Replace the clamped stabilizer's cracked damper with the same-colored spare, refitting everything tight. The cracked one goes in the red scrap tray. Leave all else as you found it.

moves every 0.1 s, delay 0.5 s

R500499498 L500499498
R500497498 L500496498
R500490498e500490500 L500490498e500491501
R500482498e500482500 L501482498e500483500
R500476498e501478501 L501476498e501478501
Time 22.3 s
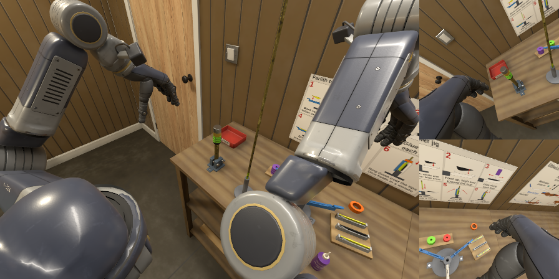C539 R576565327489599512599509514096t515488623i521606624m504606625r487607622l472604602e516561272 L463566357500600500440500420096t515512623i521394624m504394625r487393622l472396602e400569307

R500474498e502476501 L500473498e501476502
R501475498e502476500 L500474498e500476502
R501481498e501482500 L500481498e500482500
R500485498e500485500 L500485498e500486500
R500489498e499488500 L500489499e500489499
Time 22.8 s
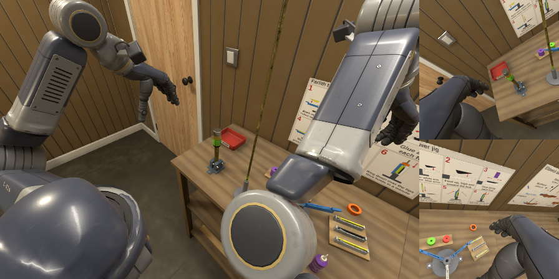C539 R576564327489599511599509514096t515488623i521606624m504606625r487607622l472604602e516561272 L463566357500600500440500420096t515512623i521394624m504394625r487393622l472396602e400568307

R500495498e498494500 Le499494499
hold
hold
L501499498
hold
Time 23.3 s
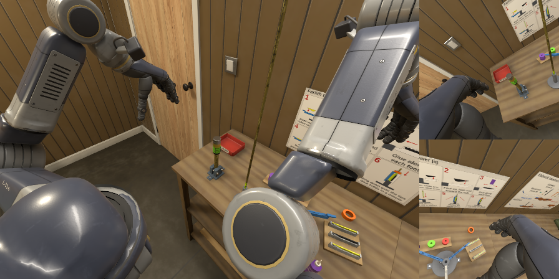C539 R576563327489599511599509514096t515488623i521606624m504606625r487607622l472604602e516560272 L463564357500600500440500420096t515512623i521394624m504394625r487393622l472396602e400567308

hold
Ri501500500r500495501
Rm501500500r500472499l501485506
Ri502500500m502500500r501440477l505454502
Rr502440452l507436478
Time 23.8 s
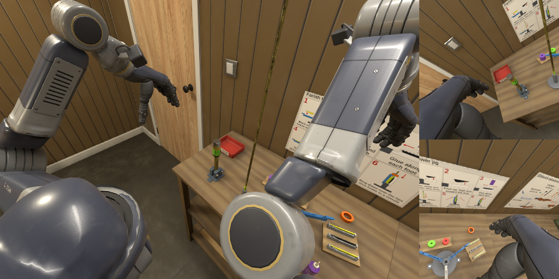C539 R576565327489599511599509514096t515488623i521606624m504606625r487607622l472604602e516562272 L463567357500600500440500420096t515512623i521394624m504394625r487393622l472396602e400569307

Rr504464447l506451454
Rr502491466l504479458
Rl501499476
Rr500501497
R501499498501498499500t500506501i501490501m500493500r500500498l501501497
R503499496504495495500t500512501i501485501m500488500r500500499
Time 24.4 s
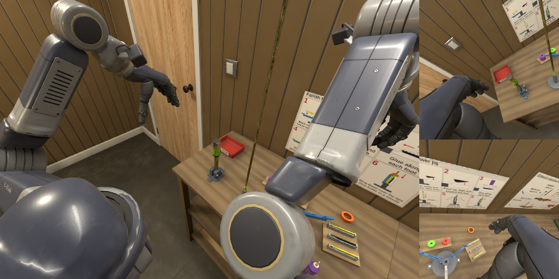C539 R576565327489599511599509514096t515488623i523605624m506606625r488549601l474559605e516562272 L463567357500600500440500420096t515512623i521394624m504394625r487393622l472396602e400569307

R505499492508490490500i500486501m500488500
R508499488513483484500t500513500i500489500m500488500l500500499
R511498485516478479500t500513500i500488500m500488500
R513499483518476476500t500514500i500489500m500488500
R514500482519476476500t500513500i500491500m500488500e486539484
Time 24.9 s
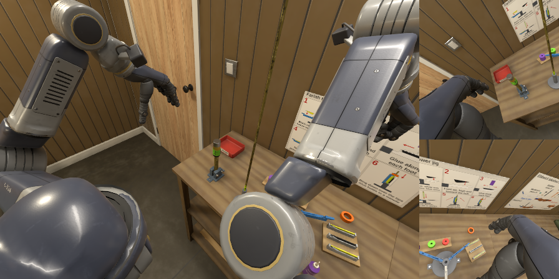C539 R577565327490599512598508515096t515489623i523603625m506605625r490540567l479539561e516562272 L464567357500600500440500420096t515512623i521394624m504394625r487393622l472396602e400569307

R514501483518477477500t500504500m501495500e495534488
R514501484516478478500t500503500m501495500e502529493
R512502485515480480500i500498500m500498500e513530498
R510503487514481482500t501516498i499491499m500491498r500500498l500500499e524535502
R510504488514481482500t500502500i500498500m500498500r500500499l501500500e532536502
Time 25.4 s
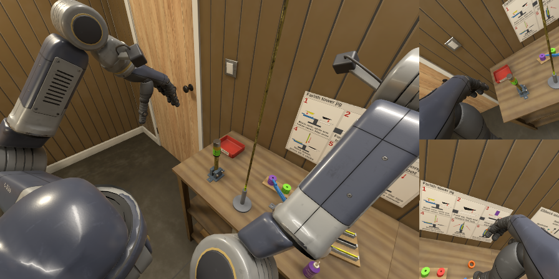C539 R582565323513592537585471544059t515509624i524581626m506585625r490540566l479539560e506579265 L464567357500600500440500420096t515512623i521394624m504394625r487393622l472396602e400569307

R510504487513480483500t501515497i499493498m500492498r500500498l500500499e539532504
R510505486512478484500t499494501i500505500m500503501r500500501l500500501e544525506
R512508484507475488500
R515513480497471494500 L500499498
R516516478491469498500
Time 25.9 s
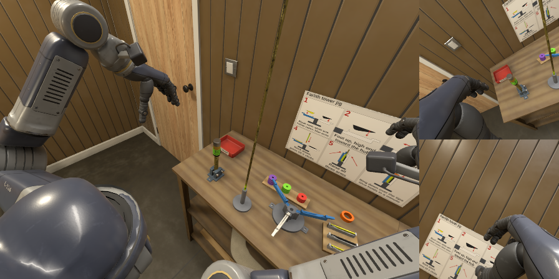C539 R589564317524570567547431555046t515516624i524576626m506577625r490540566l479539560e510597263 L464566357500600500440500420096t515512623i521394624m504394625r487393622l472396602e400569308

R514516479490470499500e575501500
R511517481490472498500e576528472
R508521480489474497500e573539451
R506526477488478495500e563534442
R506530475487481491500e553524440
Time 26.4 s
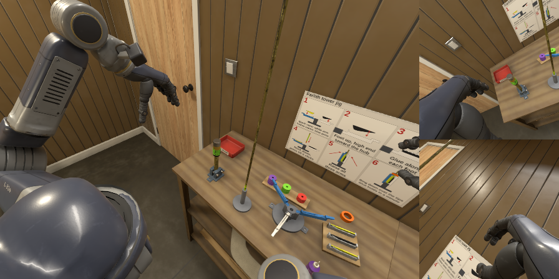C539 R595569309504554584499416554042t515519624i523576625m506576625r490540566l478539560e538607268 L463566357500600500440500420096t515512623i521394624m504394625r487393622l472396602e400569308

R504535472487487484500e540518441
R503538469488493478500e526516443
R501540468488496474500e516514446
R500541468488497473500e509512450
R499540469489497474500e503511455
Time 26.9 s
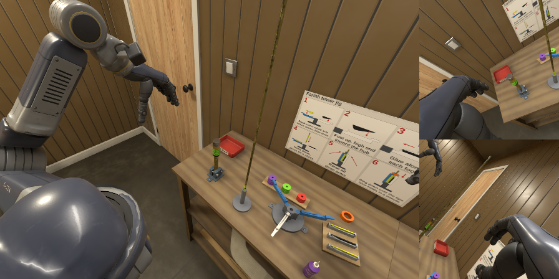C539 R599579299472569567468428561043t515518624i523576625m506576625r490540566l478539560e577619252 L463566357500600500440500420096t515512623i521394624m504394625r487393622l472396602e400569307

R500537471489497475500e497510461
R500529477491497481500e494508472
R500520484494498487500e493506483
R500511491497499493500e496503492
hold
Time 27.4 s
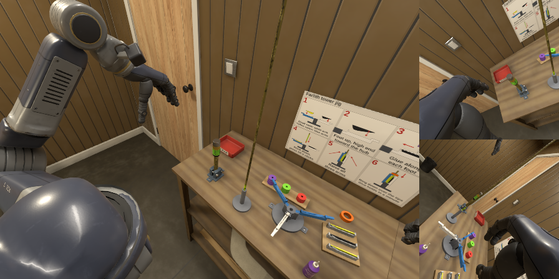C539 R602604281498591541433468567043t515518624i523576625m506576625r490540566l478539560e590628221 L463566357500600500440500420096t515512623i521394624m504394625r487393622l472396602e400569308

hold
hold
hold
R500499498
R500499497
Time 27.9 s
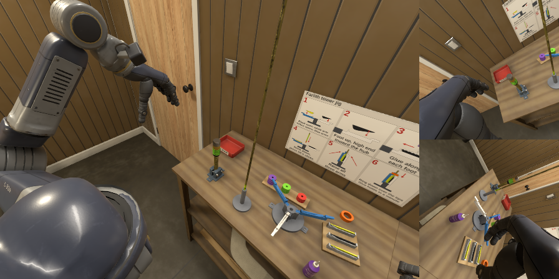C539 R604618270526592529425500567043t515518624i523576625m506576625r490540566l478539560e587632208 L463566357500600500440500420096t515512623i521394624m504394625r487393622l472396602e400569308

hold
hold
hold
B500503499
B501509496
B501517493
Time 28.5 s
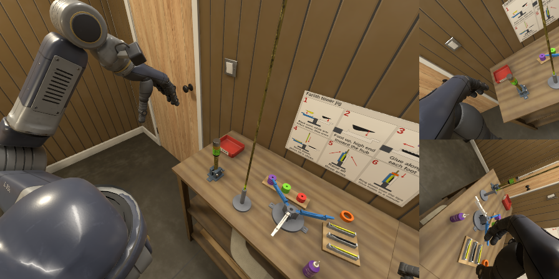C539 R604617270526592529425500567043t515518624i523576625m506576625r490540566l478539560e588632207 L463566357500600500440500420096t515512623i521394624m504394625r487393622l472396602e400569308

B502525491
B502532488
B503538485
B503544483
B504549481
B505553479
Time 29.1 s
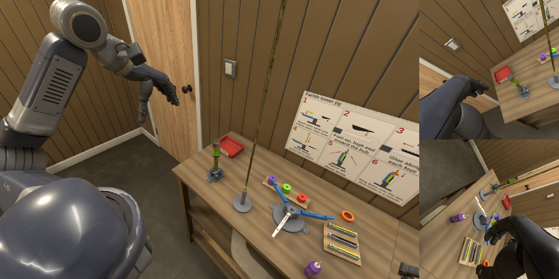C539 R603618270526592529425499567043t515518624i523576625m506576625r490540566l478539560e586632209 L463566357499600500440500420096t515512623i521394624m504394625r487393622l472396602e399569309

B505557477
R499500500 B505560476
B505562475
B506563475
B506563475
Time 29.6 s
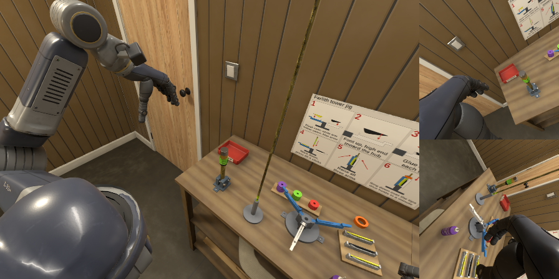C539 R603617270526592529425500567043t515518624i523576625m506576625r490540566l478539560e587632208 L463566357500600500440500420096t515512623i521394624m504394625r487393622l472396602e400569308

B505562475
B505561476
B505559477
B505555478
B504551480
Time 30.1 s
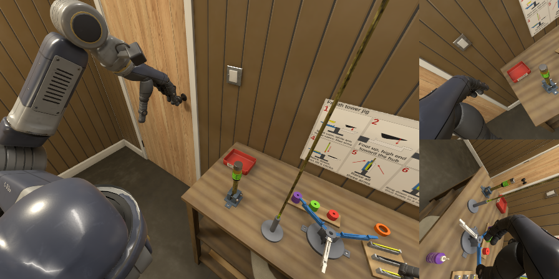C539 R604617270526592529425500567043t515518624i523576625m506576625r490540566l478539560e588632208 L463566357500600500440500420096t515512623i521394624m504394625r487393622l472396602e400569308

B504546482
B503540484
R501500498500500500500 B503534486
B502527489
B501520492
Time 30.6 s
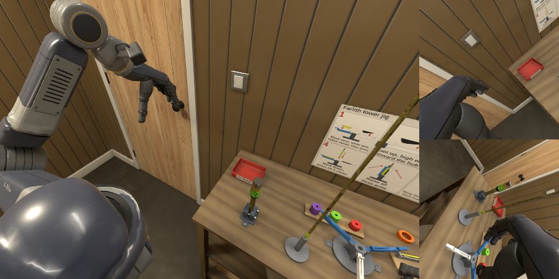C539 R604617269526592529425500567043t515518624i523576625m506576625r490540566l478539560e588632207 L463566357500600500440500420096t515512623i521394624m504394625r487393622l472396602e401569308

B501513495
hold
hold
hold
hold
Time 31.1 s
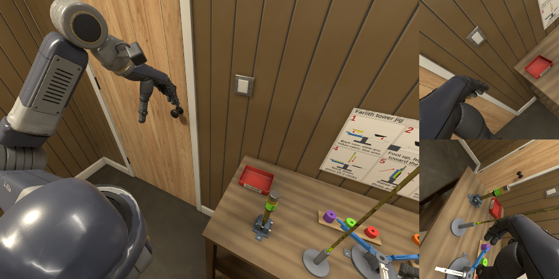C539 R604617269526592529425500567043t515518624i523576625m506576625r490540566l478539560e588632207 L464566357500600500440500420096t515512623i521394624m504394625r487393622l472396602e401569307

hold
hold
hold
Li501500500r500507501l500501501
Li502500500m501500500r500533498l501518507
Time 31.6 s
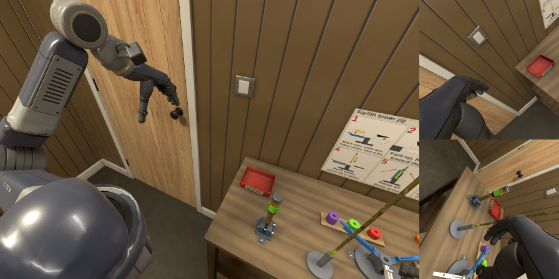C539 R604618269526592529425500567043t515518624i523576625m506576625r490540566l478539560e587632207 L463566357500600500440500420096t515512623i521394624m504394625r487393622l472396602e400569308

Lm502500500r502562474l505549500
Li502500500r502556453l507563474
L500499498r504533452l505545454
Lr502508471l503517458
Ll500500480
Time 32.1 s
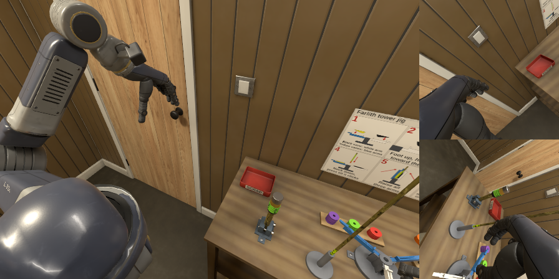C539 R603617270526592529425500567043t515518624i523576625m506576625r490540566l478539560e588632207 L463566357500600500440500420096t515512623i521394624m504394625r487393622l472396602e400569308

Lr500500494l501500494
L503501497500502500500t500493501i500510501m500508500r500499495l501500497
L510505495500504500500t500488501i500515501m500512500
Re503498496 L520510492500508500500t500488501i500514500m500512500
L530516489500514500500t500487500i500511500m500512500
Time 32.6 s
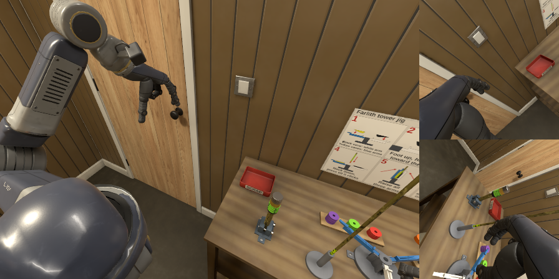C539 R603617270526592529425500567043t515518624i523576625m506576625r490540566l478539560e588632207 L463566357500600500440500420096t515512623i524395624m506394625r490460573l478462567e400569308

L539520486500518500500t500488500i500505500m500512500
L543523484500519500500t500494500i500506500m500506500e514515517
L544523483500519500500t500495500m500505500e517512518
L544523483500519499500t500489500i500506500m500504500e520514519
L544524483500520499500t500498500i500501500m500502500e524514520
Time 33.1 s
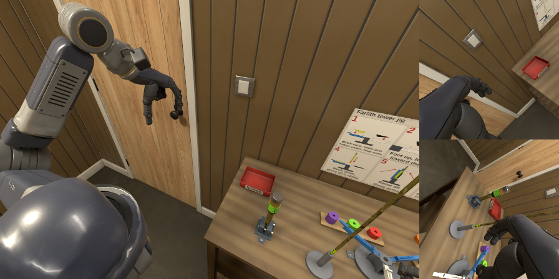C539 R603617270526592529425500567043t515518624i523576625m506576625r490540566l478539560e588632207 L468569355500600500435500424080t515502624i524409625m506404625r490460566l479461560e401571310

L544524484500520499500t500489499i500506500m500506499r500500499l500500499e526513520
L545523484501520499500t500504500i500499500m501500500r499500500l500501500e528512520
L545523483501520499500e530512519
L544523483500520500500r500500501l500500501e531511518
L544524484500519500500m500499500e534511517
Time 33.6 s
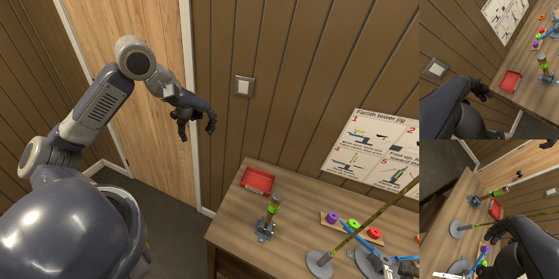C539 R603617270526592529425500567043t515518624i523576625m506576625r490540566l478539560e588632206 L491581348499600500412499452058t515489624i524417625m506416625r490460566l479461559e410578320

L544524484500519499500i500499500e536511515
L544524484500520499500e536511513
R500499499 L542523484500519499500e539509511
L540521485500518499500e539508509
L535518487500516499500e534506506
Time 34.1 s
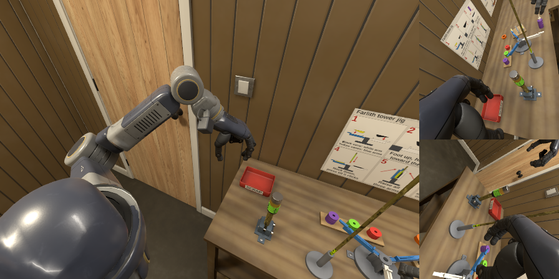C539 R603618269526592529425500567043t515518624i523576625m506576625r490540566l478539560e588632206 L516595339499600500401499489056t515489624i524418625m507417625r490460566l479461560e426585331

L525513490500511499500
L514508493501506500500
L504503497501503500500
hold
hold
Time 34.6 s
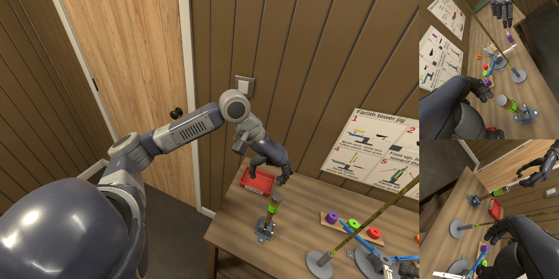C539 R603617269526592529425500567043t515518624i523576625m506576625r490540566l478539560e588632206 L540608331500600500404500526057t515490624i524417625m507417625r490460566l479461560e446590338

L499499499
hold
hold
L499499498
hold
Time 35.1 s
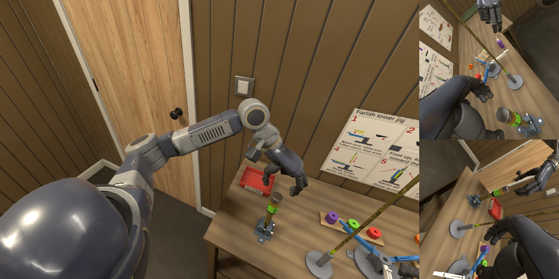C539 R603618269526592529425500567043t515518624i523576625m506576625r490540566l478539560e588632206 L548613329500600500407500538057t515490624i524417625m507417625r490460566l479461560e454591339

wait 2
L500501499500506500500t500495500i500505500m500505500
L500503499500513500500
L499507498500522500500t500495500i500505500m500505500
L499510498500530500500t500494500r500500499l500500499
L500511498500535500500t501482497i499509499m500508498r500500497l500500498e525497502
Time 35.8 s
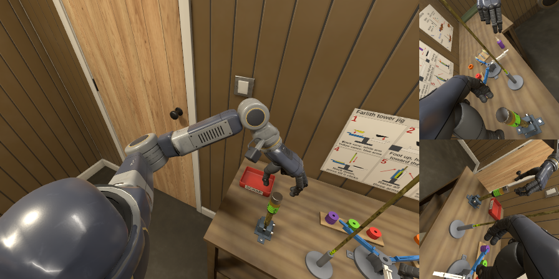C539 R603618269526592529425500567043t515518624i523576625m506576625r490540566l478539560e588632206 L548612328500600500407500538057t515490624i524417625m507417625r490460566l479461560e454591339

L500511498500538500500t500495500i500503500m500503500r500500499l500500499e529493502
L500511498500539500500t500504500i500499500m500499500r500500501l500500501e533491501
L500512498500538500500
L500511499500536499500
L499510499500534499500e528482499
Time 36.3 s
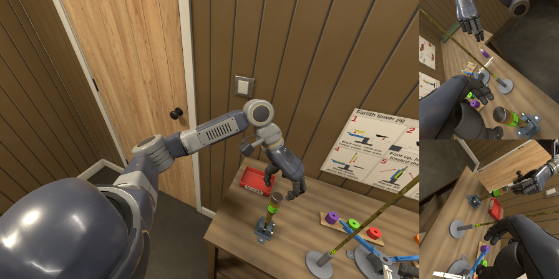C539 R603618269526592529425500567043t515518624i523576625m506576625r490540566l478539560e588632206 L548615328500600500424500565046t515484624i524422625m506422625r490460566l479461560e460592339

L499507499500526500500e520475501
L499504500500516500500e514483500
L499502499500508500500e508493499
hold
hold
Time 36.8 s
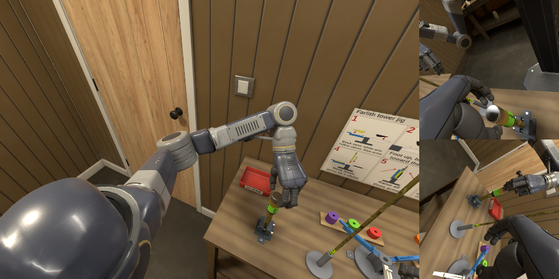C539 R603617269526592529425500567043t515518624i523576625m506576625r490540566l478539560e588632206 L548622328500600500486500599044t515483624i524423625m507423625r490460566l478461560e476588339

hold
hold
L498500500
hold
hold
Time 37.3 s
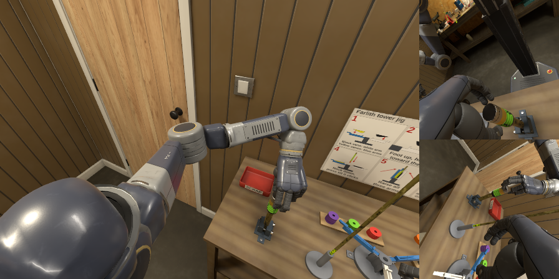C539 R603617269526592529425500567043t515518624i523576625m506576625r490540566l478539560e588632206 L548624327500600499514501599045t515483624i524423625m507423625r490460566l478461560e483581339

hold
Lt500495500i500505500m500505500
hold
Lt500495500
Lt500496500i500505500m500505500
Lt500496500
Li500504500m500504500
Lt500496500i500505500m500505500
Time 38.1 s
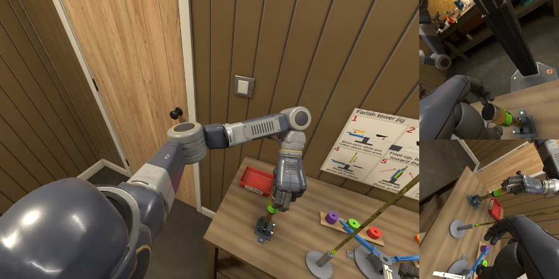C539 R603617269526592529425500567043t515518624i523576625m506576625r490540566l478539560e588632206 L548624328500600499514501599041t515482624i524425625m507425625r490460566l478461560e482581339

Lt500496500
L499500499i500505500m500499500
Lt500491498i499504499m500504498r500500499l501500499
Lt501480494i499508497m499509496r500500497l501500497
Lt502476492i498510496m499512495
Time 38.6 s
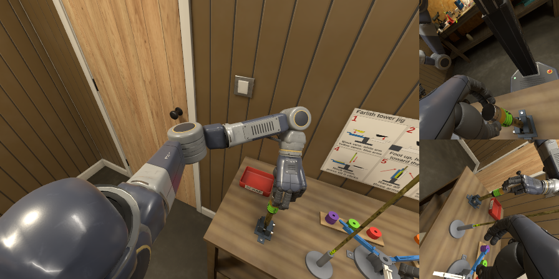C539 R603617269526592529425500567043t515518624i523576625m506576625r490540566l478539560e588632206 L548624328500600499514501599029t515476624i524432625m507431625r490460566l478461560e482581339

Lt502482495i499508498m499510497r500500497
Lt501482495i499509498m500511497r500500497l501500497
hold
Lr500500497
L499499499t501481494r500500497l500500498
hold
L499499499501498500500r500499497l500500498
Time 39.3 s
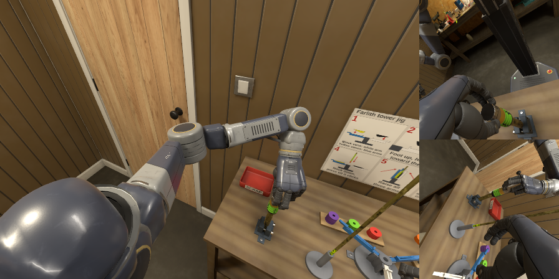C539 R603617269526592529425500567043t515518624i523576625m506576625r490540566l478539560e588632206 L548625328500600499514501599023t516473624i524435625m506433625r490460563l479461557e482581339

L499499499501496500500
L499499499500489500500
L499499499500478500500r499499499l500499499
L499499499500467500500r499499499e468508504
L499499500500456500500
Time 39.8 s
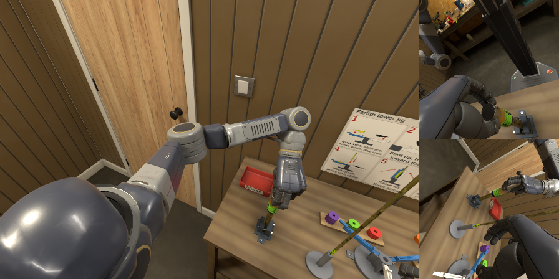C539 R603617269526592529425500567043t515518624i523576625m506576625r490540566l478539560e588632206 L548625328500600499514501599023t515473624i524435625m507433625r491460559l479461554e482581339

L499499500500450500500r500499499l500499499e452510501
L499499500501448500500t502478493i498510497m499512496
L499499500501448500500t502476492i498512496m499513495r500499499l500499499e457503496
L499499501500450499500t503473490i498513495m499515494
L499499501500452499500e474492497
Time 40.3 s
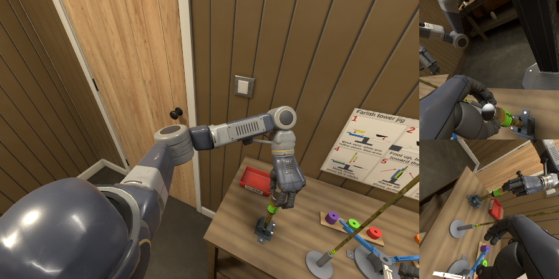C539 R603617269526592529425500567043t515518624i523576625m506576625r490540566l478539560e588632206 L548625327499600500473500596023t515473624i524435625m507433625r490458557l479460552e473584340

L499499501500455500500e485492499
L499499501500457501500t502474491i497513496
L499498501501458501500
L499499501501458500500
L498499501500455500500
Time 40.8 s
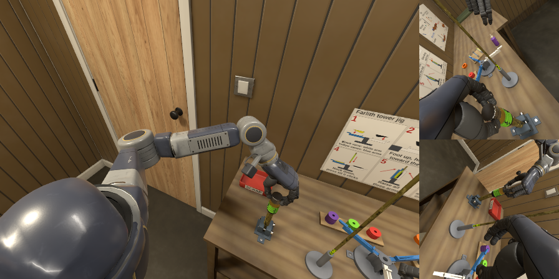C539 R603618270526592529425500567043t515518624i523576625m506576625r490540566l478539560e588632206 L548625327500600499405500532023t516472624i524435625m506433625r490457556l478459551e449587339

L498499501500451501500t501475491i498512496m499513495
L498499501500448501500i498513496
L498499501500447500500t500474491i498514496m500514495e558499498
L497499501500447501500t499480494i499511497m500511496r500499500e556485497
L497499500500447501500t499482495i499509498m500510497e554469495
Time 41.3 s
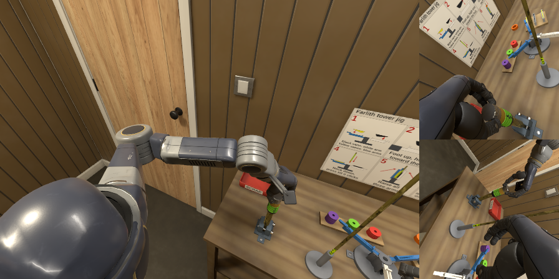C539 R603617270526592529425500567043t515518624i523576625m506576625r490540566l478539560e588632207 L548625327500600500412500453023t517472624i524435625m506433625r490457556l478459551e448584340

L497499500500447501500t499480494i498509497e548463492
L496499500500447501500t500477493i498510497m500511496e542460489
L496499500500455501500t500474491i498512496m500513495e531464488
L496499499500476500500t500472490e515480493
hold
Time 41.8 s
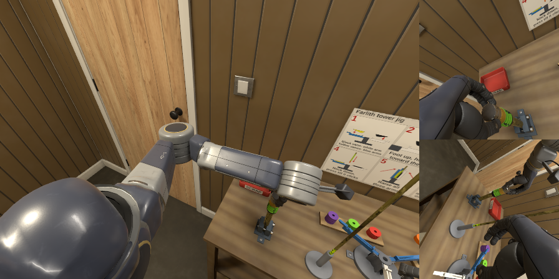C539 R603618269526592529425500567043t515518624i523576625m506576625r490540566l478539560e587632206 L548625327500600500490500401023t517473624i524435625m506434625r490457556l478459551e475582341

hold
hold
L498499499500500500500
hold
hold
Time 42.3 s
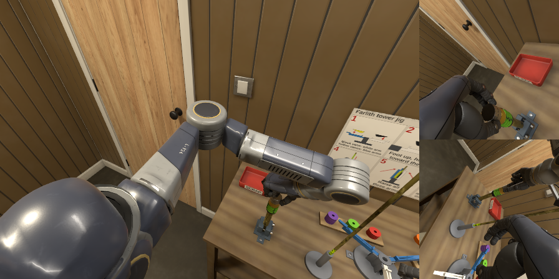C539 R603618269526592529425500567043t515518624i523576625m506576625r490540566l478539560e587632206 L548624328500600501558501419023t516473624i524436625m507434625r490457556l478459551e494564336

hold
L498499499500500500500
hold
hold
hold
L497499499499504500500t501478493i498510497m499511496e497494501
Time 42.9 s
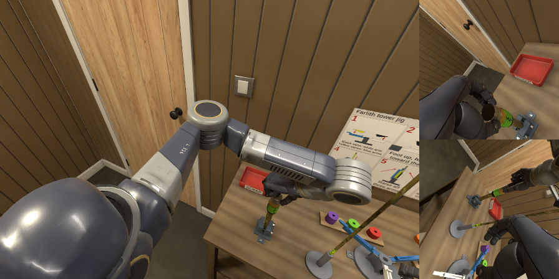C539 R603617269526592529425500567043t515518624i523576625m506576625r490540566l478539560e587632206 L548624328500600501559501419023t515473624i524436625m507434625r490457556l478459551e495564335

L496499499499509500500t500491498i499504499m500504499e494489502
R498499499 L496499499499519499500t500501500i500499500m500499500e488478503
L497499499499530499500t499502500i500498500m500498500e481476505
L497499500499540500500t499503500i500497500m500497500
L498499500499549500500t499503500i500497500m500496500e462487510
L499500500499552500500t499505500i500494500m500495500r500500503l501502502
